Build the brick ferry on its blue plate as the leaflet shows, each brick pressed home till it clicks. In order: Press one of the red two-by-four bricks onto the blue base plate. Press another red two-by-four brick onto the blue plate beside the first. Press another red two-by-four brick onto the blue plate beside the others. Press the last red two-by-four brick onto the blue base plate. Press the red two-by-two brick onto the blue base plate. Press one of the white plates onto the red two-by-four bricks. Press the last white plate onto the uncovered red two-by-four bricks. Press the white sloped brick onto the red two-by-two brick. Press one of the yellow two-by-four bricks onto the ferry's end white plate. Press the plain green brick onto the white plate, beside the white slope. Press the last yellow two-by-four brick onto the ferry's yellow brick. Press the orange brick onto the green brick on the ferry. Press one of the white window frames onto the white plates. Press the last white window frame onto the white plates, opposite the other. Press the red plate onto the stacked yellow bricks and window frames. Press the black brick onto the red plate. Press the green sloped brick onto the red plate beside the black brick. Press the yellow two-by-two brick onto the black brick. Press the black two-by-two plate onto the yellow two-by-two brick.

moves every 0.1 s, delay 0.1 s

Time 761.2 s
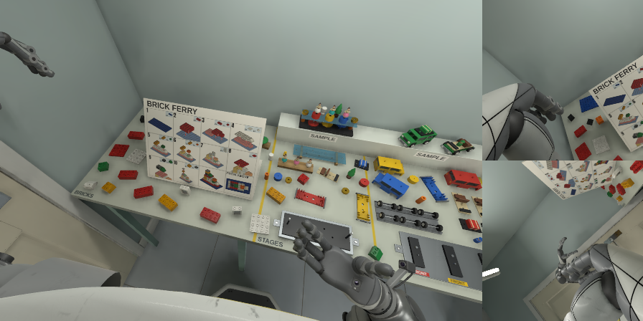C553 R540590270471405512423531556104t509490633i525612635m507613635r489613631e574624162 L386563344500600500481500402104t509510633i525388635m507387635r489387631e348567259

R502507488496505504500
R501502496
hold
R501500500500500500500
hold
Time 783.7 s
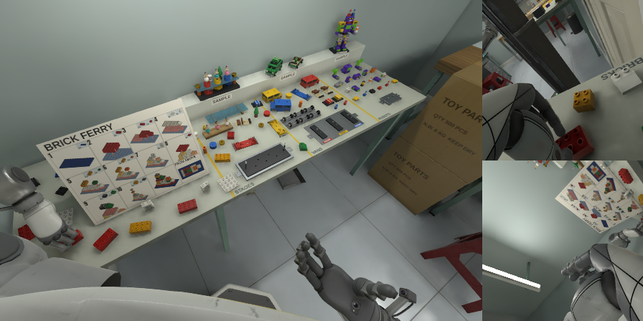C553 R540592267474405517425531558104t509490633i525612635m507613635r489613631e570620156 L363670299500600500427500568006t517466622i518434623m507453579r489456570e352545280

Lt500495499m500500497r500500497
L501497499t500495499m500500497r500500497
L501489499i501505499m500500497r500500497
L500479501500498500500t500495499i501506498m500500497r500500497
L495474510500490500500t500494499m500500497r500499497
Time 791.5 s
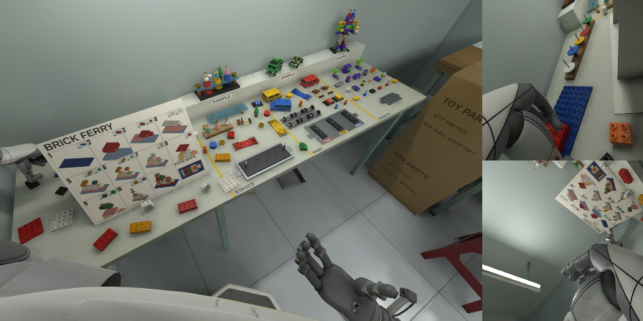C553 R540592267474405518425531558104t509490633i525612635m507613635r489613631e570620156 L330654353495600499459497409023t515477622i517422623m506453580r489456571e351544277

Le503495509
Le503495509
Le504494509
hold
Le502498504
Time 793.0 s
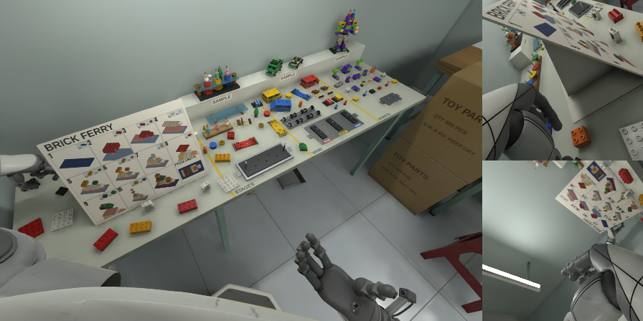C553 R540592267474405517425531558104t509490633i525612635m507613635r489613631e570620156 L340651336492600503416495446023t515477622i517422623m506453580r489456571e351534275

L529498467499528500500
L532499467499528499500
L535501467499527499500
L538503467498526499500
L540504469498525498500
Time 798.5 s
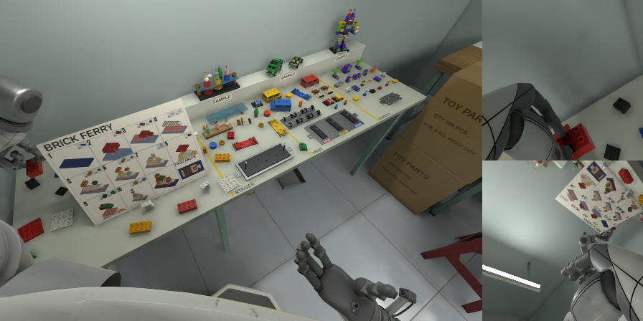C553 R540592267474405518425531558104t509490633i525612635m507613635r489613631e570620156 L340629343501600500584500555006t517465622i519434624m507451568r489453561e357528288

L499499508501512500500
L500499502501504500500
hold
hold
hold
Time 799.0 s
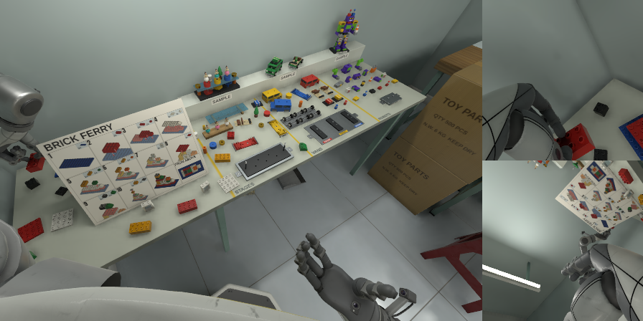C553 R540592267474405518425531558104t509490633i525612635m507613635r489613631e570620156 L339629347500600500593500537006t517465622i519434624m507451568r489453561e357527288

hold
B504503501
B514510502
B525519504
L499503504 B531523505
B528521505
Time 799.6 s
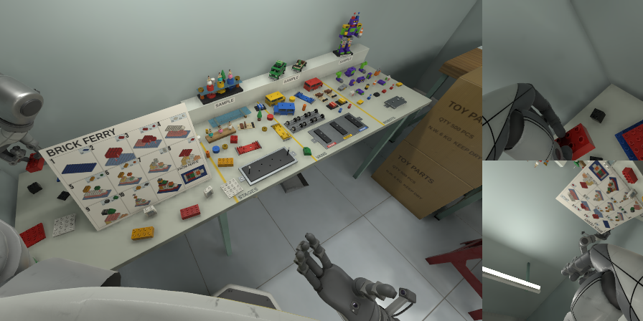C553 R540592267474405517425531558104t509490633i525612635m507613635r489613631e569620157 L338629348500600500593500537006t517465622i519434624m507451568r489453561e357527289

B517513503
hold
hold
hold
hold
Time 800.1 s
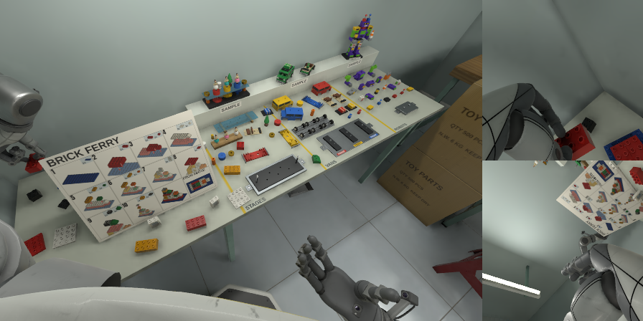C553 R540592266475405517425530559104t509490633i525612635m507613635r489613631e569620157 L339628347500600500593500537006t517465622i519434624m507451568r489453561e356527288

hold
hold
hold
hold
hold
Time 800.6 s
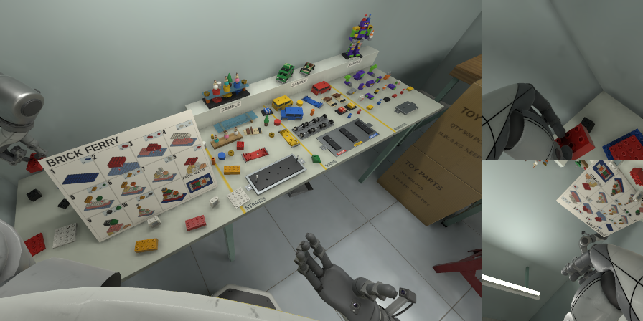C553 R540592267474405518425531558104t509490633i525612635m507613635r489613631e570620155 L339629347500600500593500537006t517465622i519434624m507451568r489453561e358527287

hold
L499501506500508500500
L498502511500517500500
L499502513500523500500
L500502514500526500500
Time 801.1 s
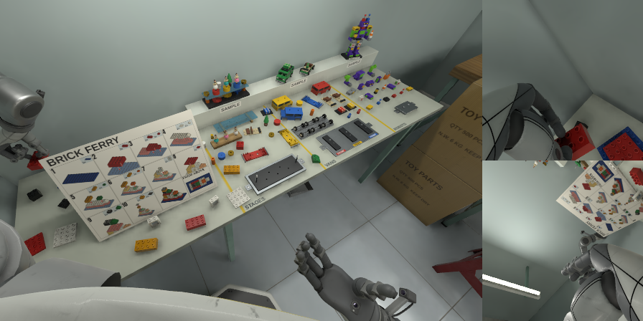C553 R540592267474405518425531558104t509490633i525612635m507613635r489613631e570620156 L338630351500600499599500516006t517465622i519434624m507451568r489453561e357527287

L502503515501528501500
L504505516501528501500
L505507516501528500500
L506509515501528500500
L508510514501527500500
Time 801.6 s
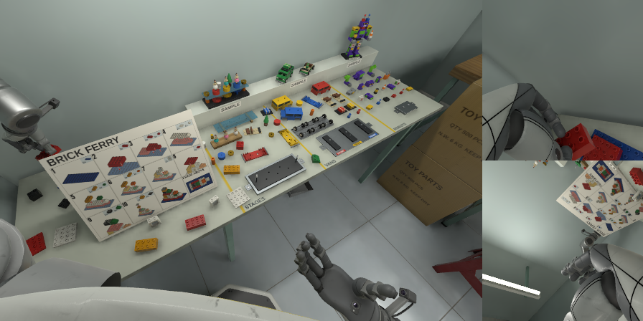C553 R540592267474405518425531558104t509490633i525612635m507613635r489613631e570620156 L339634360499600499593500464006t517465622i519434624m507451568r489453561e356528285

L510512513501527500500
L511514512501528499500
L512517512501528499500
L513521511501528500500e503507510
L513524510501527500500e504510513
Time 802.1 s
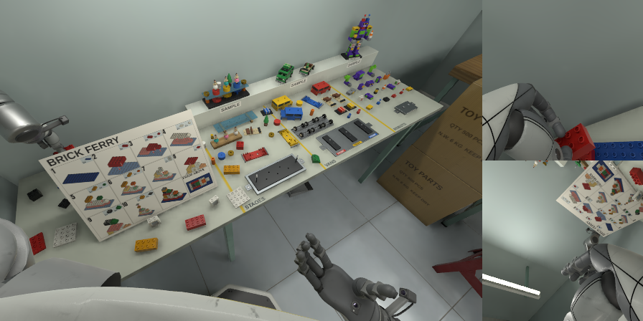C553 R540592267474405518425531558104t509490633i525612635m507613635r489613631e570620156 L345644368499600499563500422006t517465622i519434624m507451568r489453561e357531288

L512528508501525499500e505515516
L510531505501522499500e507517519
L507529503501516500500
L504524501501510500500
L501513499
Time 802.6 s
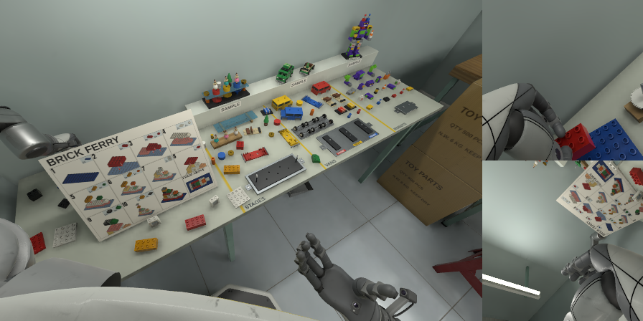C553 R540592267474405518425531558104t509490633i525612635m507613635r489613631e570620156 L349660371500600500532500405006t517465622i519434624m507451568r489453561e360539297

Lt500496499
Lt500498500i501504498m500501501r500501501
Lm500501503r500501502
L502500499i500503498m500501504r500501503
L501504499t500497499i500502499r500501503
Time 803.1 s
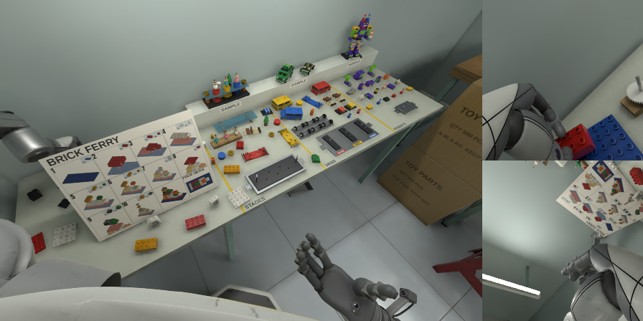C553 R540592267474405518425531558104t509490633i525612635m507613635r489613631e570620156 L349661371500600500531500405006t517466623i519435623m507452570r489454562e360540298

L500509498501500500500
L500511498
L499511498m500500502r500500501
L500507499
L500504499
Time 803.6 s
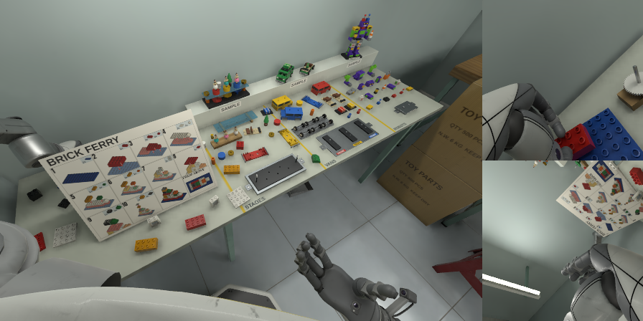C553 R540592267474405518425531558104t509490633i525612635m507613635r489613631e570620156 L349667370500600501531501405006t517465623i519434623m507453573r489455565e360546297

L501502499
L501503499
L501506499t500496499i500504499m500500499r500500499
L501509499
L501512499t501495499i501505499m500500498r500500498
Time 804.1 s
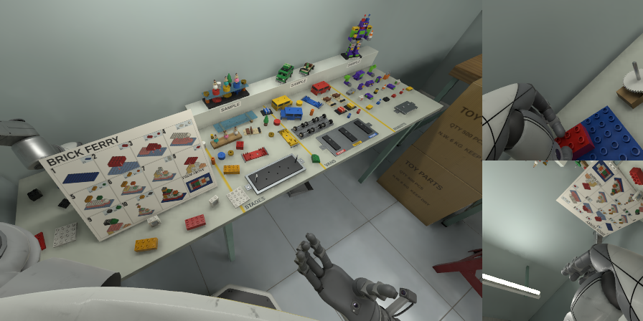C553 R540592267475405517425531558104t509490633i525612635m507613635r489613631e569620156 L348668371500600502532502405006t517466622i519434623m507453573r489455565e359547298

L500514499t501494499m500499497r500499498
L500517499t501493499i501506499r500499498
L501519499m500499497r500499498
L501519499
hold
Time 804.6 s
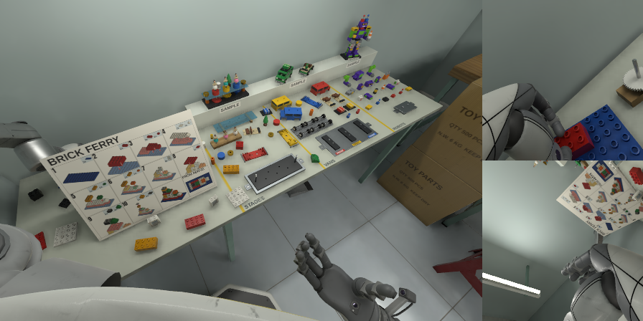C553 R540592267475405517425530559104t509490633i525612635m507613635r489613631e568620157 L347669372500600503532503405007t517466620i519434621m507451569r489454562e358550299

L501518499498501501500
hold
Lm500500499r500499499
L501516499t500495500i500505500
L501507499t500498500i500502500m501500500r499500500
L501497499t500501500i500500501m500500501r500501501
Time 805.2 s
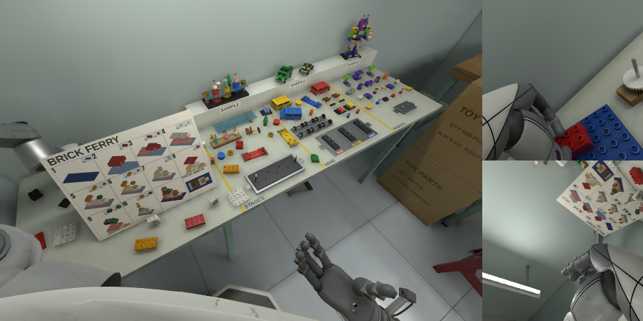C553 R540592267475405517425531559104t509490633i525612635m507613635r489613631e569620157 L348669372500600503531503405007t517466620i519434621m507451568r489453560e358549298

L501495500i500499500
Lt500502500
L502496498i500498500
L502495498t499504500i499495500m500501502r500501502
L501486498t499508501i499491501m500501506r500502505
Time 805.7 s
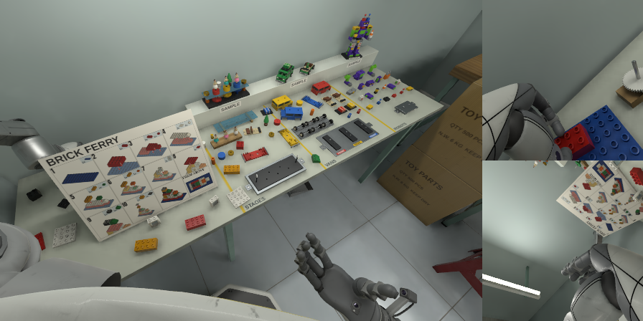C553 R540592267475405517425531558104t509490633i525612635m507613635r489613631e570620156 L349668371499600501531501405010t517468620i519432622m507451569r489454562e359547297

L501474499500499500500t498512501i498488501m500502508r500502507
L502461499500497500500t497513505i498487504m500501508r500501506
L504451499500496499500t498512507i499488507r500500505
L507447498500495499500t497512510i500490509m500499503r500500503
L509446499499494499500t498509507e495470477
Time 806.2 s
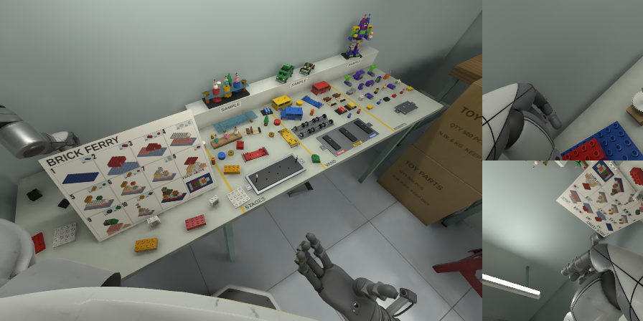C553 R540592267475405517425531558104t509490633i525612635m507613635r489613631e570620156 L349649371500600502536502407035t514484627i516414628m507453579r489456570e357532289

L511446500499493499500i500495504m500500501
L514446501499492499500
L517447501499491499500
L519448502499489499500t500500499
L522449502499487499500
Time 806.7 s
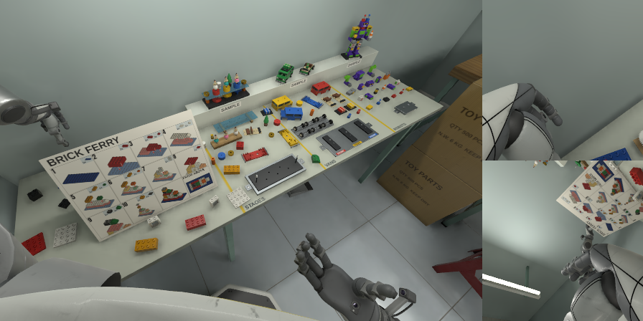C553 R540592267475405517425531558104t509490633i525612635m507613635r489613631e570620156 L356620372501600501550500413045t512491632i516407633m507453580r489456571e355522277

L526450502499486499500
L530452502499484499500
L533455502499481498500
L537458502499479498500t500500501
L540461501499477498500
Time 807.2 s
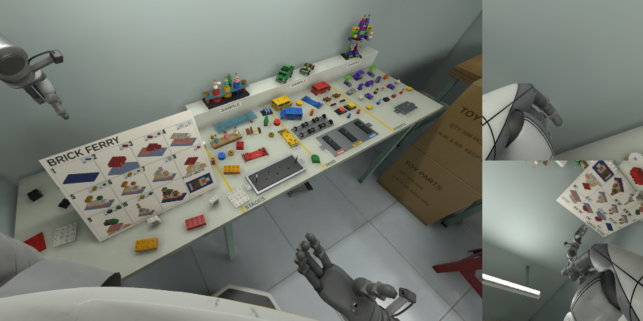C553 R540592267475405517425531558104t509490633i525612635m507613635r489613631e570620156 L369597373504600501571498430045t512491631i516407633m507453580r489456571e356519277

L544467499500474499500e517488533
L546472498500471499500
L547477496500470499500
L546483495500470498500
L543489493500470499500
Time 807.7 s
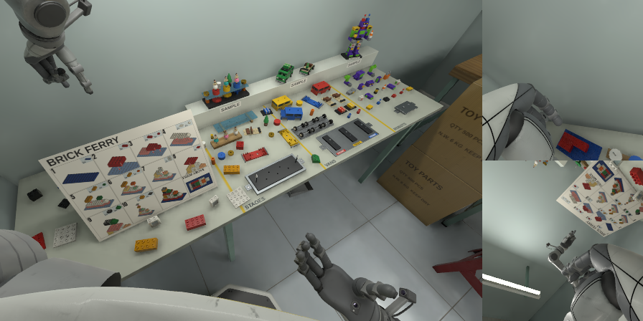C553 R540592267475405518425531558104t509490633i525612635m507613635r489613631e569620156 L394580372506600505597495478045t512491632i516407633m507453580r489456571e367512297

L540493492500471499500
L536497493500474499500
L529499494500479500500
L518499495500488500500
hold
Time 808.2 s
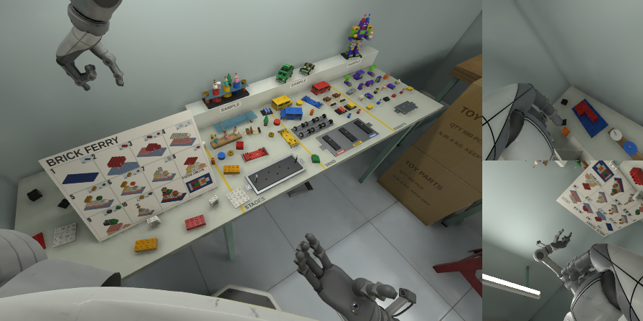C553 R540592267475405518425531558104t509490633i525612635m507613635r489613631e569620155 L412577369504600508597494523045t512491632i516407633m507453580r489456571e377511311

L501500498500499500500
L500500499
hold
hold
hold
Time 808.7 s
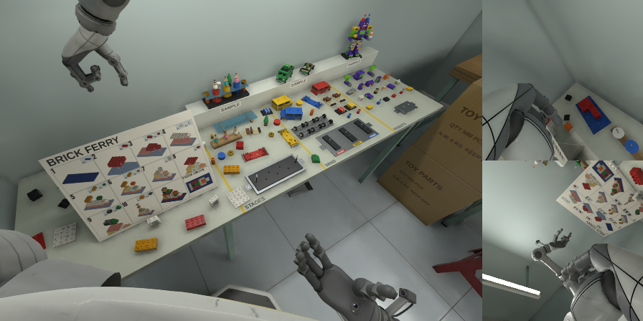C553 R540592267474405518425531558104t509490633i525612635m507613635r489613631e569620156 L413578369504600508597494525045t512491632i516407633m507453580r489456571e378512311

hold
L502499498
hold
hold
hold
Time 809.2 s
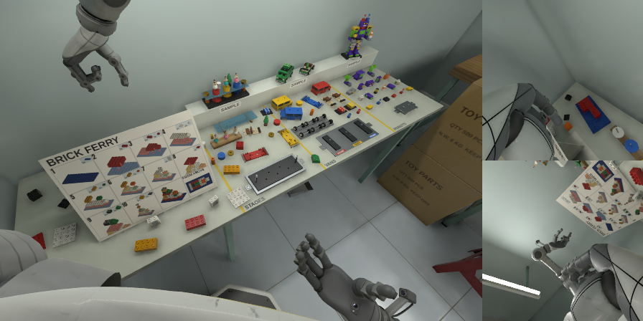C553 R540592267474405518425531558104t509490633i525612635m507613635r489613631e569620156 L413578369504600508597494525045t512491632i516407633m507453580r489456571e378512311

B497504500
B489513500
B480524500
B474532501
B473532501
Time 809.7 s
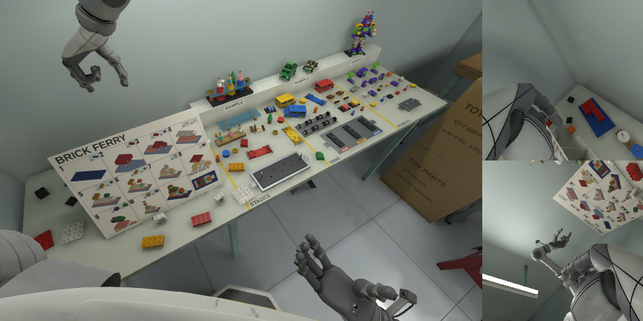C553 R539592266475405517425531558104t509490633i525612635m507613635r489613631e568620154 L413577368504600508597494525045t512491632i516407633m507453580r489456571e376511310

L496500499500500499500 B479525501
B489513500
hold
L511499504
hold
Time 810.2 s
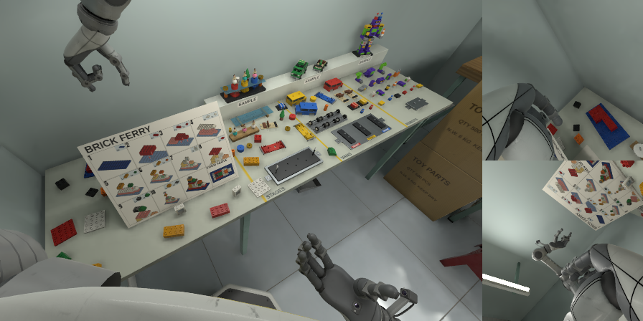C553 R541592267475405518425531558104t509490633i525612635m507613635r489613631e569620155 L414577369505600508597493525045t512491632i516407633m507453580r489456571e378512312

hold
hold
hold
hold
hold
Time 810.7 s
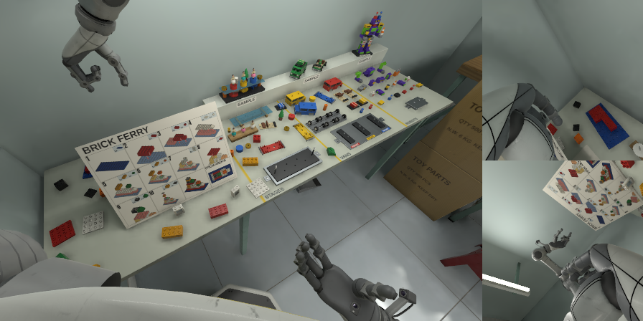C553 R540592267474405517425531559104t509490633i525612635m507613635r489613631e570620156 L413578369505600508597493525045t512491632i516407633m507453580r489456571e378512312

hold
L511500495500491500500e510494507
L522502491501482500500e520489514
L530504490501476500500e527486518
L533506490501473500500e528489519
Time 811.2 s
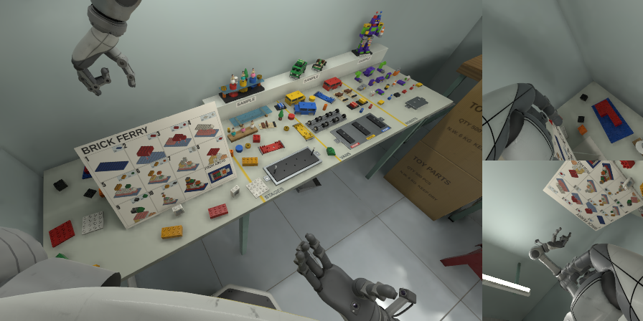C553 R540592267474405518425531558104t509490633i525612635m507613635r489613631e569620156 L421579366503599510588493546045t512491632i516407633m507453580r489456571e385508316

L533508489501472500500e524498518
L531511487500471500500
L529513486500471500500
L528514487500471500500
L528515487500471500500
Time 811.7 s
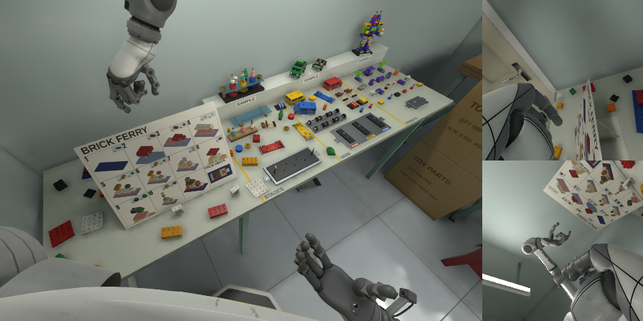C553 R540592267475405518425531558104t509490633i525612635m507613635r489613631e569620155 L437585360495599511551493586045t512491632i516407633m507453580r489456571e395510325

L528516486500472500500
L526518485500472500500
L525520485500471500500e503510506
L524520485500471499500e499514505
L523521485499471499500
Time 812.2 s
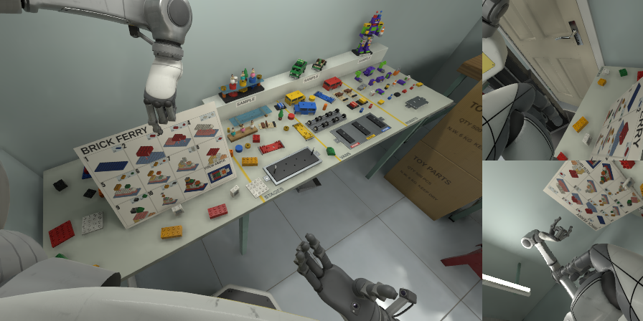C553 R540592267475405518425531558104t509490633i525612635m507613635r489613631e569620155 L451596353488599507500493600045t512491632i516407633m507453580r489456571e397517329

L521522485499471499500
L521523484499472499500
L520524484500472499500
L519525484500471499500
L518526484499471499500
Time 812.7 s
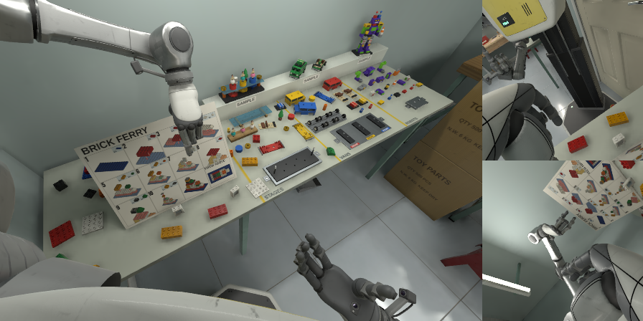C553 R540592267475405518425531558104t509490633i525612635m507613635r489613631e569620155 L462609345486599498448494585045t512491632i516407633m507453580r489456571e394524330

L517527484499471498500
L516528484500471498500
L515528483500471498500
L514529483500471498500
L513531483500471498500e492512496
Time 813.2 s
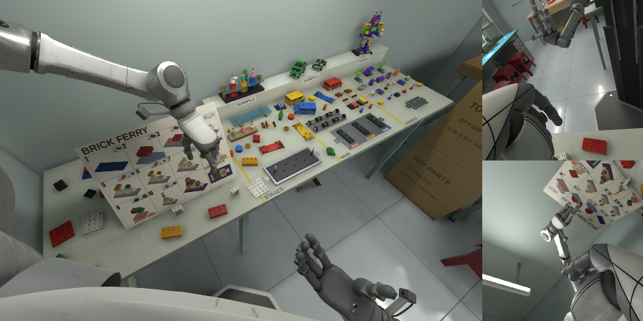C553 R540592267474405518425531558104t509490633i525612635m507613635r489613631e569620155 L470624337489599490414496551045t512491632i516407633m507453580r489456571e389530328

L512532483500472498500
L512533484500472498500
L510534484500471498500
L509535484501471498500
L508536485501473498500
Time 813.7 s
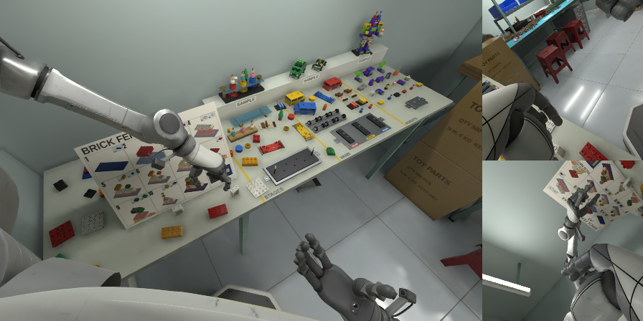C553 R540592267474405518425531558104t509490633i525612635m507613635r489613631e569620156 L477642329498599485400498499045t512491632i516407633m507453580r489456571e388537328

L506535488501476499500
L503531492501481499500
L501525496501487499500
L499514497501493500500
L500504498
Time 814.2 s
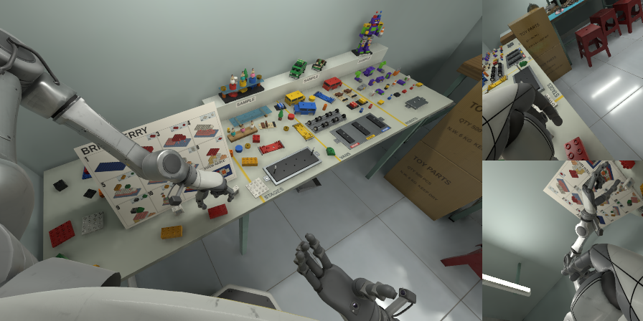C553 R540592267474405518425531558104t509490633i525612635m507613635r489613631e569620156 L479659324504599486407499463045t512491632i516407633m507453580r489456571e395546333

hold
hold
hold
hold
L499499499
hold
